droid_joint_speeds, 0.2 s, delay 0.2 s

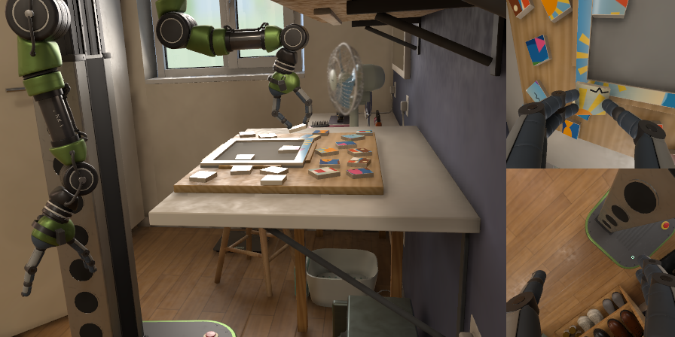R joints -8 -30 41 -25 -49 -19, -104 -266 677, -8 10 -99, 67 74 3, 126, tips 0 -75 146, 12 74 147, -12 74 147. L joints -9 -1 91 0 -113 0, 449 161 940, 29 -4 -96, -94 15 -29, 33, tips 0 25 145, 12 -24 147, -12 -25 147. Torso joints 845. Base. Camera 422 -1253 1166, -7 97 -25, 100 6 -5

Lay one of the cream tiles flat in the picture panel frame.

[0.00, 0.00, 0.00, 0.00, 0.00, 0.00, 0.00, 0.000, 0.000, 0.000, 0.000, 0.000, 0.000, 0.000, 0.000, 0.000, -0.29, -0.04, -0.01, -0.63, 0.17, -1.38, 0.86, 0.000, 0.000, 0.000, 0.000, 0.000, 0.000, 0.000, 0.000, 0.000, 0.000, 0.000, 0.000, 0.00]
